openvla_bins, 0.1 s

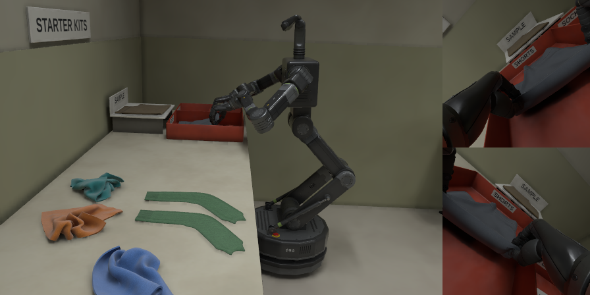R -32 -203 2440, -37 90 24, -93 -34 -17, 2, tips 15 32 124, 21 49 125, 2 48 126, -13 47 122, -28 49 109. L -39 -142 2239, -37 88 31, 92 39 -2, 4, tips 16 -32 125, 22 -52 126, 4 -52 127, -13 -47 122, -27 -49 109. Base. Camera 602, 4 -96 -29

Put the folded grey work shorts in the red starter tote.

134 134 130 128 128 128 0 128 128 128 128 128 128 128 128 128 128 128 128 128 128 128 133 134 129 128 127 131 0 128 128 128 128 128 128 128 128 128 128 128 128 128 128 128 128 128 128
